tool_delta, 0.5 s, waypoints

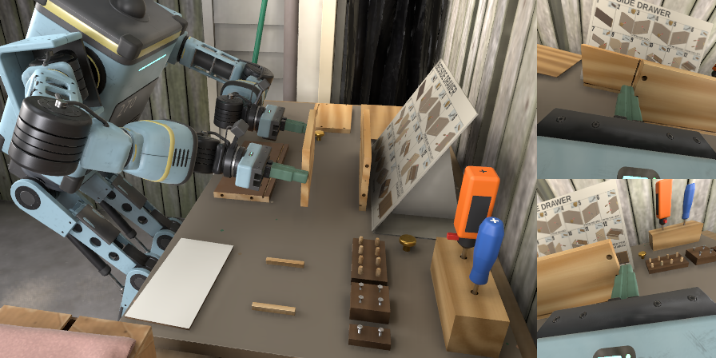R 64 413 803, 97 16 -18, -18 0 -98, 0. L 101 413 1058, 97 16 -16, -16 -1 -99, 0. Base. Camera 551, 0 46 89, 100 0 0

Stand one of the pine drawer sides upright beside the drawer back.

R507498556502500500501 L508510557497500500501 B500500500
